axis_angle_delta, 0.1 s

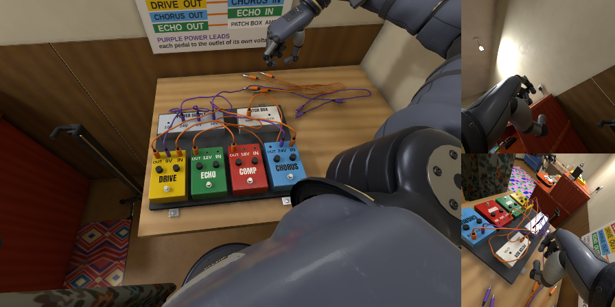R 428 -442 186, -7 6 -100, 33 95 3, 10, tips 17 29 107, 17 65 108, 6 44 74, -10 40 66, -21 39 60. L 521 285 228, 86 0 -50, -50 0 -86, 33, tips 15 -13 110, 15 -80 110, 7 -43 74, -10 -40 66, -21 -39 60. Base. Head -36 58. Camera 106 -41 532, 43 -31 -85, -59 -81 0

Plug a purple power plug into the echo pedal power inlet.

right position: -0.8 -2.2 -0.2; rotation: 0.07 0.29 -0.95 8.9; gripper: 1.0; thumb: 0.0 0.0 0.0; index: 0.0 0.0 0.1; middle: 0.0 0.0 0.0; ring: 0.0 0.0 0.0; little: 0.0 0.0 0.1
left gripper: 3.4; thumb: 0.0 0.0 0.0; index: -0.1 -0.1 0.0; middle: 0.0 0.0 0.0; ring: 0.0 0.0 -0.1; little: 0.0 0.0 0.0
base: 0.0 0.0 0.0
head: 0.1 -0.1
